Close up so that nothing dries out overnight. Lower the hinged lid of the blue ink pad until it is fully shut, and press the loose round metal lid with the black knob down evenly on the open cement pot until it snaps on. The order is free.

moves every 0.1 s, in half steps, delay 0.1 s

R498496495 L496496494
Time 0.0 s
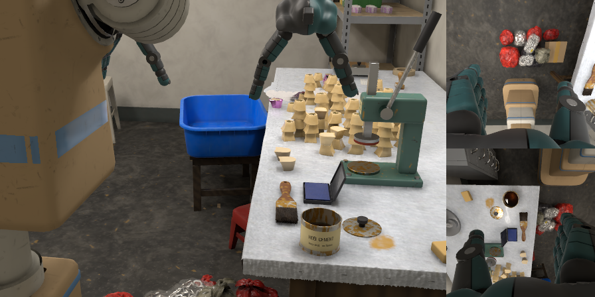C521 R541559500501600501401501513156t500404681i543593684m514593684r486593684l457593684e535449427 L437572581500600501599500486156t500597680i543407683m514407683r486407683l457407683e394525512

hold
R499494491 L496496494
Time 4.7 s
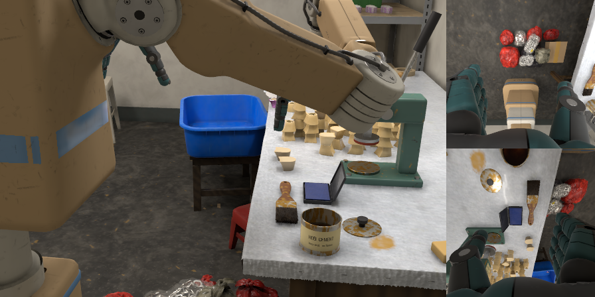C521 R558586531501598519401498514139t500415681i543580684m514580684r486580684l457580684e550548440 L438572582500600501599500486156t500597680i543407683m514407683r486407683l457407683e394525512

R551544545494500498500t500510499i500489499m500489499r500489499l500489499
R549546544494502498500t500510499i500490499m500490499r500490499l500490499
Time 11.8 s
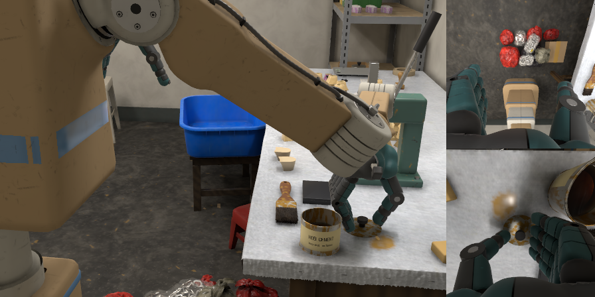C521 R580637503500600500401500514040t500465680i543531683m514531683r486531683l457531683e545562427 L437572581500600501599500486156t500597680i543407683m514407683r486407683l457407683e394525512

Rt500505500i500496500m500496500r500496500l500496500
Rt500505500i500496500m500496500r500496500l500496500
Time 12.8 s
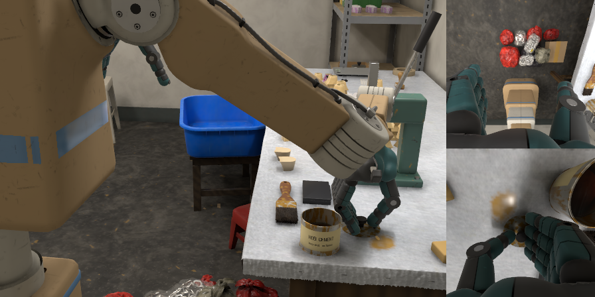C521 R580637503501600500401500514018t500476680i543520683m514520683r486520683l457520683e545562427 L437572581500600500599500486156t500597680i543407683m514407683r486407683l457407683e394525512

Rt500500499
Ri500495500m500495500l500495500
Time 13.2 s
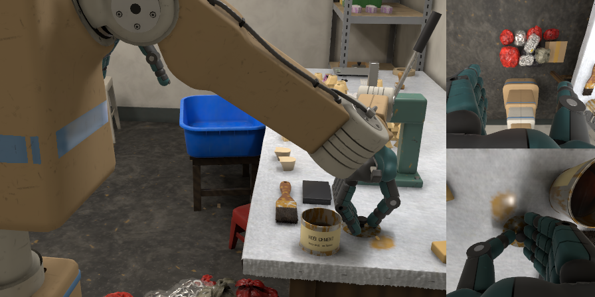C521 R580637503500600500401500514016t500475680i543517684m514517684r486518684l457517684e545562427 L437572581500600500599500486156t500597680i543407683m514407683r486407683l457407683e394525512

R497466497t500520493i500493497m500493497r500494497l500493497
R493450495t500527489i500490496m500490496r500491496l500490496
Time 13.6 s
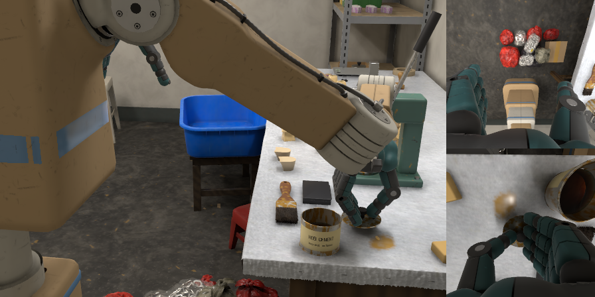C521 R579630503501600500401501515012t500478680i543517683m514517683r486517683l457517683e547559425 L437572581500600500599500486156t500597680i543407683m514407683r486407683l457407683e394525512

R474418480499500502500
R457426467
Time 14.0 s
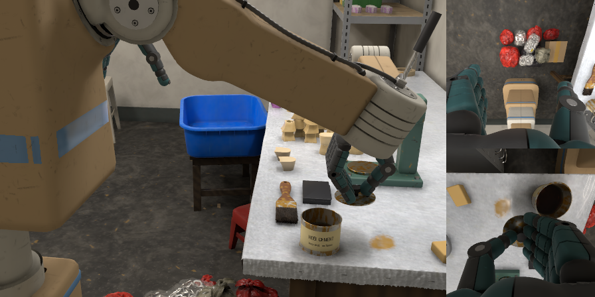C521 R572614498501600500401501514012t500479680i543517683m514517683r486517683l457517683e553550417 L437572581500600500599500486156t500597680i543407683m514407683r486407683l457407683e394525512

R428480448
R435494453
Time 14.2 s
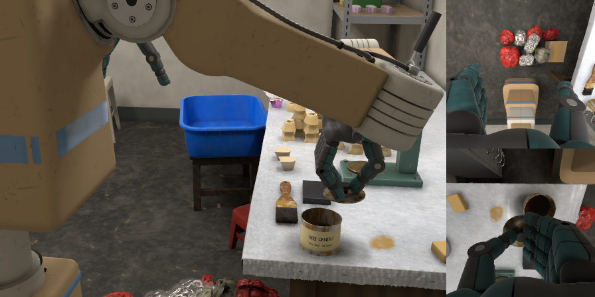C521 R564611492501600501401501514012t500479680i543517683m514517683r486517683l457517683e555545410 L437572581500600500599500486156t500597680i543407683m514407683r486407683l457407683e394525512

R445500460498500504500
R457502469
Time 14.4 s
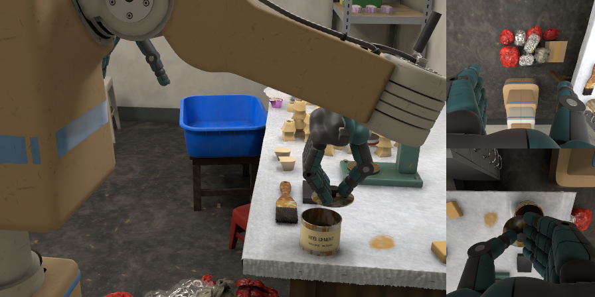C521 R558611488501600501401501514012t500479680i543517683m514517683r486517683l457517683e556542405 L437572581500600500599500486156t500597680i543407683m514407683r486407683l457407683e394525512

R469500476
R484498487
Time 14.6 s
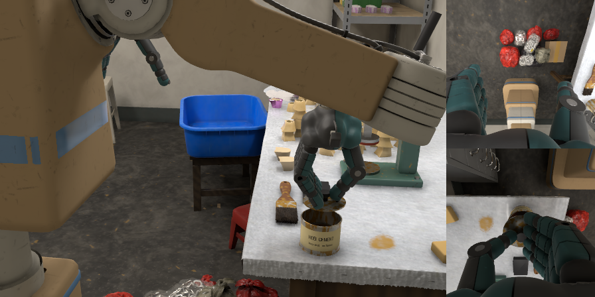C521 R553612485500600500401500514012t500479680i543517683m514517683r486517683l457517683e557540401 L437572581500600500599500486156t500597680i543407683m514407683r486407683l457407683e394524512

R493496495501500503500
hold
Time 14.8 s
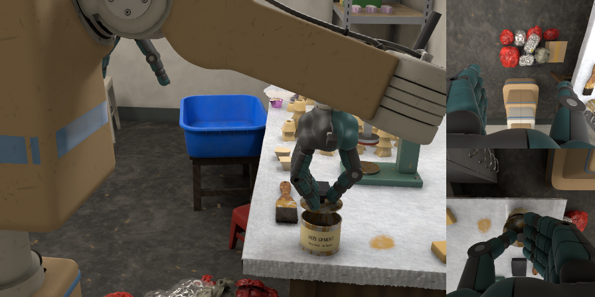C521 R552612484499600501401499514012t500479680i543517683m514517683r486517683l457517683e557540401 L437572581500600500599500486156t500597680i543407683m514407683r486407683l457407683e394525512

hold
hold
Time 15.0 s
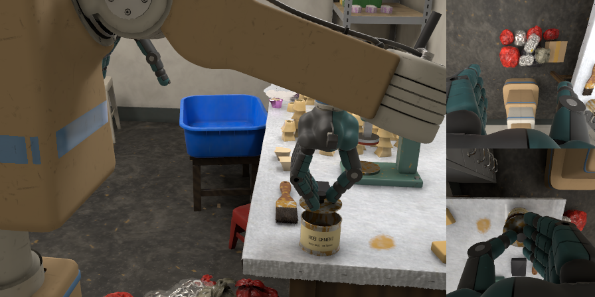C521 R552612484499600501401499514012t500479680i543517683m514517683r486517683l457517683e557539401 L437572581500600501599500486156t500597680i543407683m514407683r486407683l457407683e394525512

hold
R500496496
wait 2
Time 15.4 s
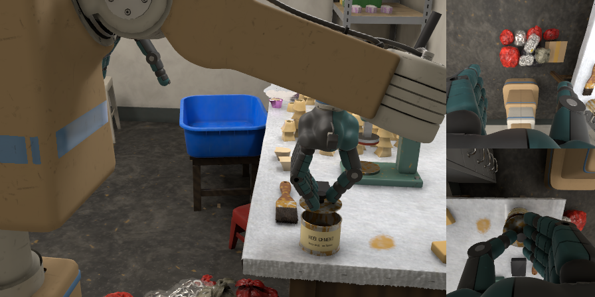C521 R552612484499600501401499514012t500479680i543517683m514517683r486517683l457517683e557539401 L437572581500600501599500486156t500597680i543407683m514407683r486407683l457407683e394525512

hold
R503512499
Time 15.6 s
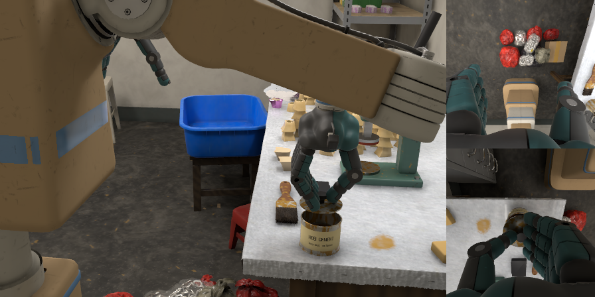C521 R552612484499600500401499514012t500479680i543517683m514517683r486517683l457517683e557539401 L437572581500600501599500486156t500597680i543407683m514407683r486407683l457407683e394525512

R506528500
R504528500
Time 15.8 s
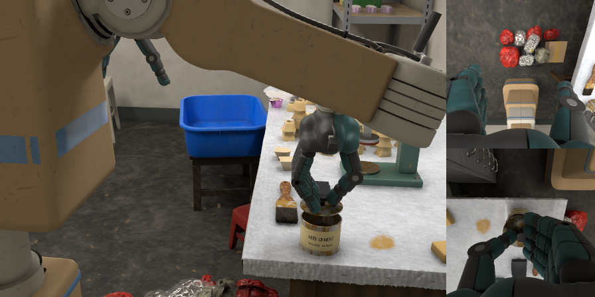C521 R553616484499600500401499514012t500479680i543517683m514517683r486517683l457517683e555543401 L437572581500600501599500486156t500597680i543407683m514407683r486407683l457407683e394525512

R501518498
R499510497
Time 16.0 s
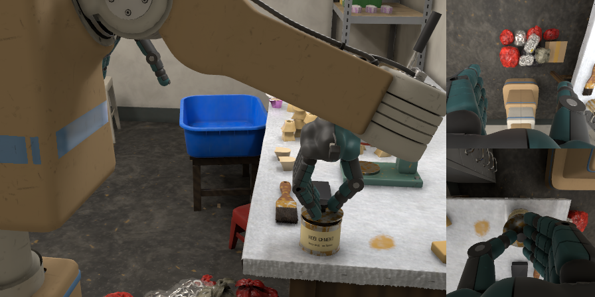C521 R553618484499600500401499514012t500479680i543517683m514517683r486517683l457517683e555545401 L437572581500600501599500486156t500597680i543407683m514407683r486407683l457407683e394525512

R496508498
R499508497
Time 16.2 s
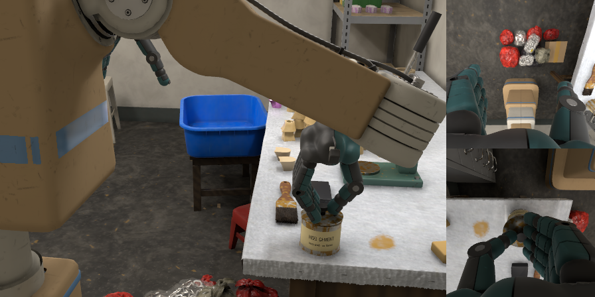C521 R553620484499600500401499514012t500479679i543517683m514517683r486517683l457517683e554547401 L437572581500600501599500486156t500597680i543407683m514407683r486407683l457407683e394525512

R499510497
R499514497
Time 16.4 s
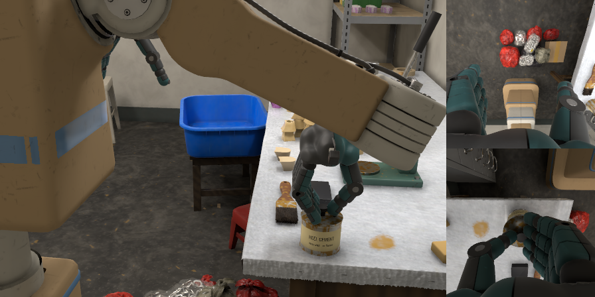C521 R553620484499600501401499514012t500479679i543517683m514517683r486517683l457517683e553548401 L437572581500600501599500486156t500597680i543407683m514407683r486407683l457407683e394525512

R499516497
hold
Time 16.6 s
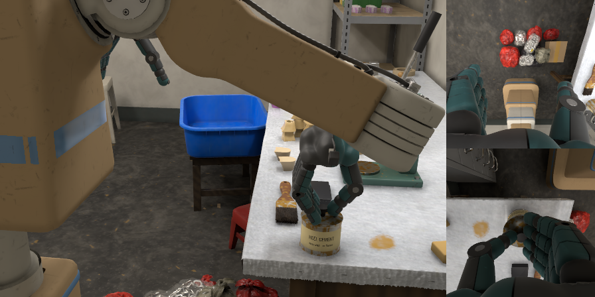C521 R553620484499600501401499514012t500479679i543517683m514517683r486517683l457517683e553549401 L437572581500600501599500486156t500597680i543407683m514407683r486407683l457407683e394524512

hold
R499506497
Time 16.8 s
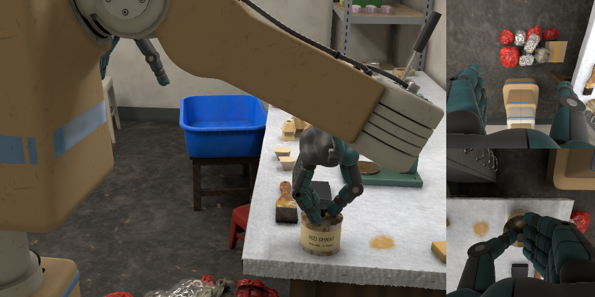C521 R553620484499600500401499514012t500479679i543517683m514517683r486517683l457517683e553549401 L437572581500600500599500486156t500597680i543407683m514407683r486407683l457407683e394524512

R499496497
R499488497
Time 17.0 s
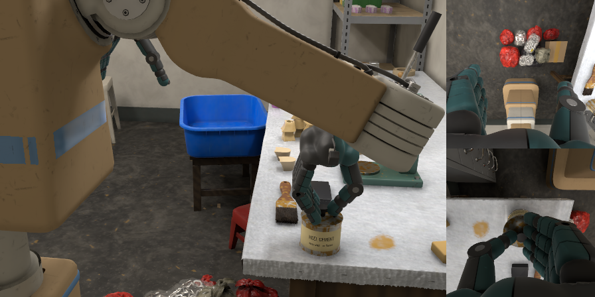C521 R553620484499600500401499514012t500479679i543517683m514517683r486517683l457517683e553549401 L437572581500600500599500486156t500597680i543407683m514407683r486407683l457407683e394524512

R497480497
R497480497
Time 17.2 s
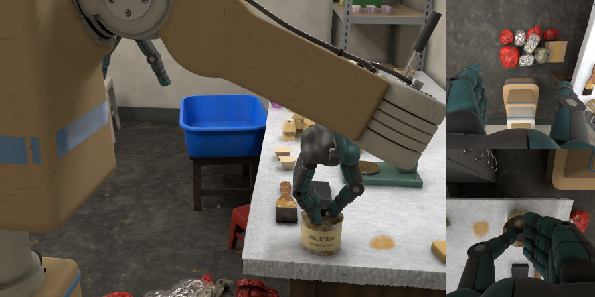C521 R553619484499600500401499514012t500479679i543517683m514517683r486517683l457517683e554546401 L438572581500600500599500486156t500597680i543407683m514407683r486407683l457407683e394524512

hold
hold
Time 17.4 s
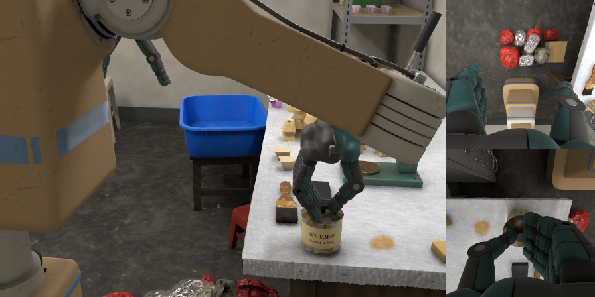C521 R553618484499600501401499514012t500479679i543517683m514517683r486517683l457517683e554546401 L437572581500600501599500486156t500597680i543407683m514407683r486407683l457407683e394525512

hold
R498500499
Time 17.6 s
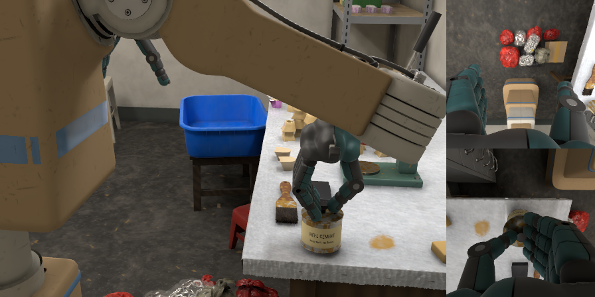C521 R553618484499600500401499514012t500479679i543517683m514517683r486517683l457517683e554546401 L437572581500600501599500486156t500597680i543407683m514407683r486407683l457407683e394525512

R498506499
R499506497
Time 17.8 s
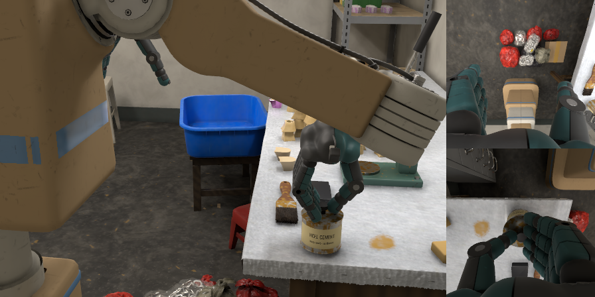C521 R553619484499600500401499514012t500479679i543517683m514517683r486517683l457517683e554546401 L437572581500600501599500486156t500597680i543407683m514407683r486407683l457407683e394525512

R499500497
hold
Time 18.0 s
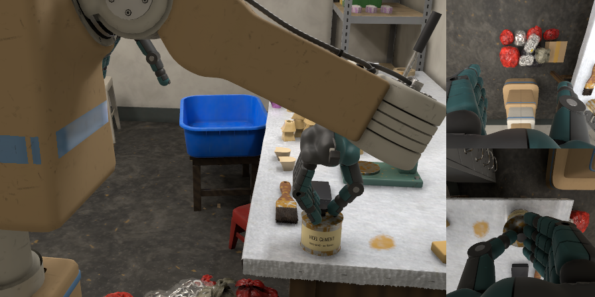C521 R553620484499600500401499514012t500479679i543517683m514517683r486517683l457517683e553548401 L437572581500600501599500486156t500597680i543407683m514407683r486407683l457407683e394525512

hold
Rt500512495i500495498m500495498r500495498l500495498
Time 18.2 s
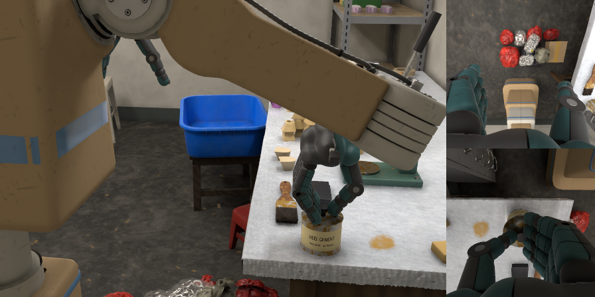C521 R553620484499600500401499514012t500479679i543517683m514517683r486517683l457517683e553548401 L437572581500600500599500486156t500597680i543407683m514407683r486407683l457407683e394525512

Rt500501500i500501500m500501500r500501500l500501500
Rt500499500
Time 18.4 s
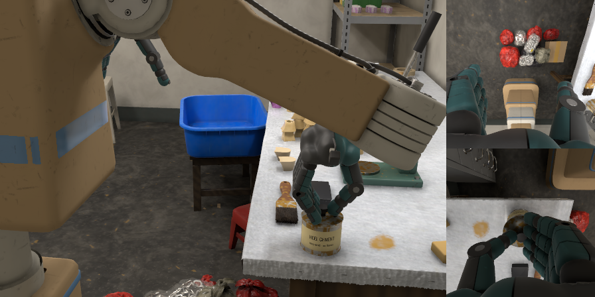C521 R553620484499600500401499514013t500478679i543517683m514517683r486517683l457517683e553548401 L437572581500600500599500486156t500597680i543407683m514407683r486407683l457407683e394525512

Rt500499500i500502500m500502500r500502500l500502500
Rt500498500i500502500m500502500r500502500l500502500
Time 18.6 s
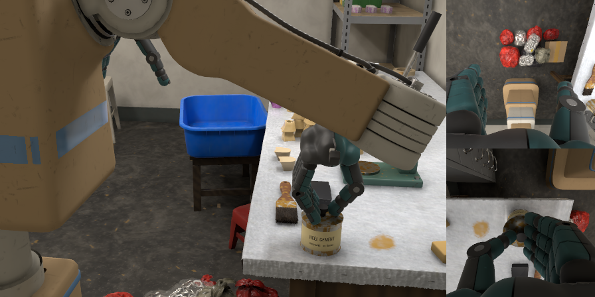C521 R553620484499600500401499514016t500477680i543519684m514519684r486519684l457519684e553548401 L437572581500600501599500486156t500597680i543407683m514407683r486407683l457407683e394525512

Rt500498500i500503500m500503500r500503500l500503500
Rt500490500i500509500m500509500r500511500l500509500
Rt500482500i500514500m500514500r500517500l500514500
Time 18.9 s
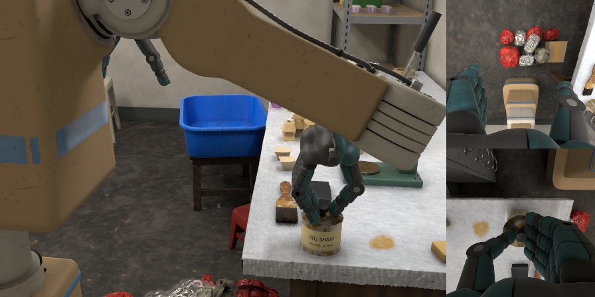C521 R553620484499600500401499514018t500476680i543520684m514520684r486520684l457520684e553548401 L437572581500600501599500486156t500597680i543407683m514407683r486407683l457407683e394525512

Rt500473500i500518500m500518500r500518500l500518500
R499498497t500473500i500514500m500514500r500514500l500514500
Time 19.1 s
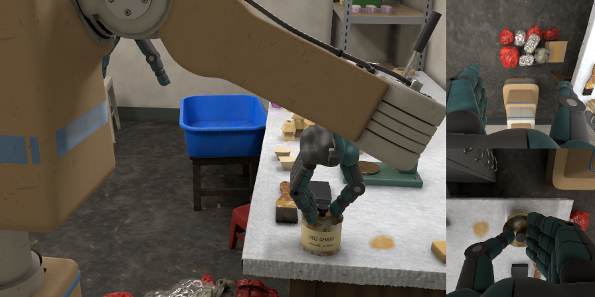C521 R553620484499600500401499514029t500471680i543527684m514527684r486527684l457527684e553548401 L437572581500600501599500486156t500597680i543407683m514407683r486407683l457407683e394525512

Rt500478499
Rt500496500
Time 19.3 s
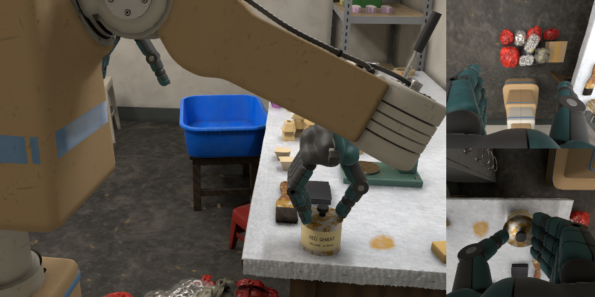C521 R553620484499600500401499514054t500457680i543537684m514537684r486537684l457537684e553548401 L437572581500600500599500486156t500597680i543407683m514407683r486407683l457407683e394525512

R499486497t500504501
R499472497t500508501
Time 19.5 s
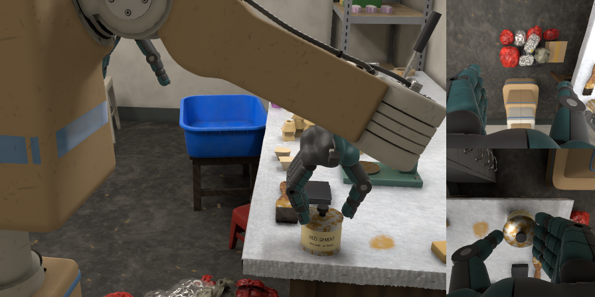C521 R553620484499600500401499514066t500449680i543540684m514540684r486540684l457540684e554547401 L437572581500600501599500486156t500597680i543407683m514407683r486407683l457407683e394525512

R498454499
R500438500
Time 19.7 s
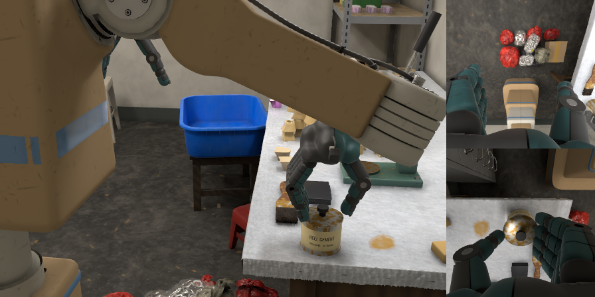C521 R553618484499600501401499514062t500452680i543541684m514541684r486541684l457541684e554545401 L437572581500600501599500486156t500597680i543407683m514407683r486407683l457407683e394525512

R504424500
R506414500
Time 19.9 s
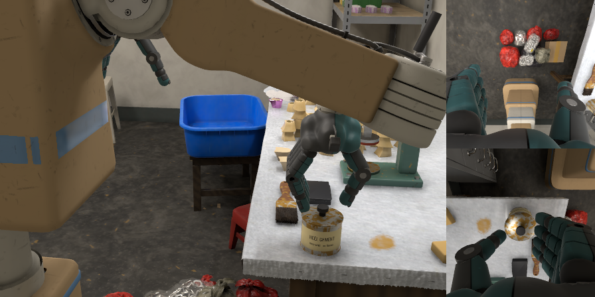C521 R553611485499600501401499514060t500455680i543541684m514541684r486541684l457541684e557539401 L437572581500600500599500486156t500597680i543407683m514407683r486407683l457407683e394525512

R509418504
R510430506
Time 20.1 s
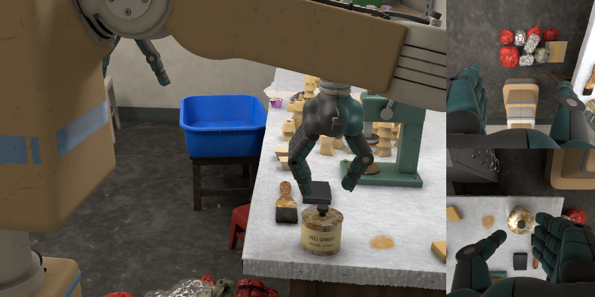C521 R554602485499600501401499514059t500456680i543541684m514541684r486541684l457541684e560527402 L437572581500600500599500486156t500597680i543407683m514407683r486407683l457407683e394525512

R508454506
R504478500
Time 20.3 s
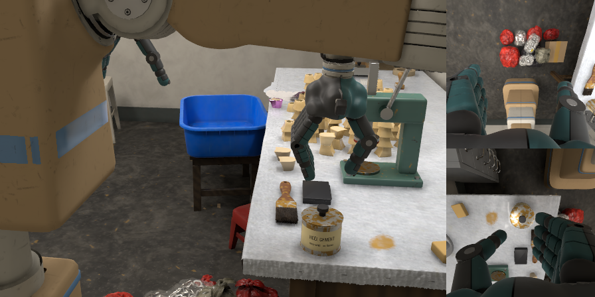C521 R556594487499600501401499514059t500456680i543541684m514541684r486541684l457541684e562516404 L437572581500600500599500486156t500597680i543407683m514407683r486407683l457407683e394525512

hold
R500494496 L496496494
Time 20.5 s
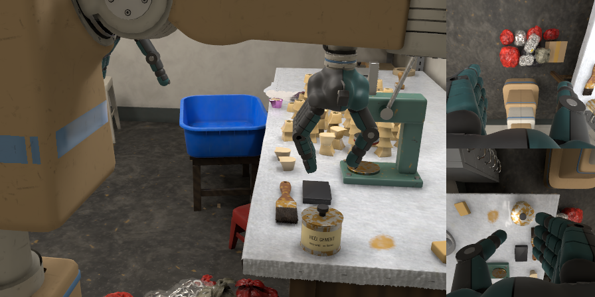C521 R556593487499600501401499514059t500456680i543541684m514541684r486541684l457541684e562515404 L437572581500600500599500486156t500597680i543407683m514407683r486407683l457407683e394525512

hold
hold
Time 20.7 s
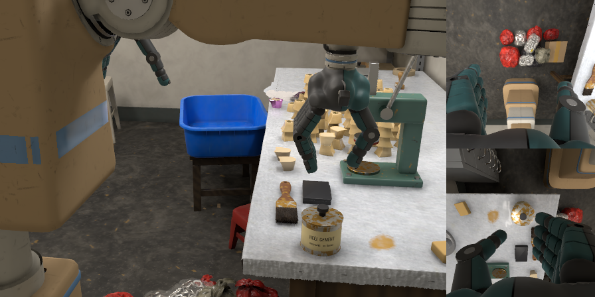C521 R556593487499600501401499514059t500456680i543541684m514541684r486541684l457541684e562515404 L437572581500600500599500486156t500597680i543407683m514407683r486407683l457407683e394525512

hold
hold
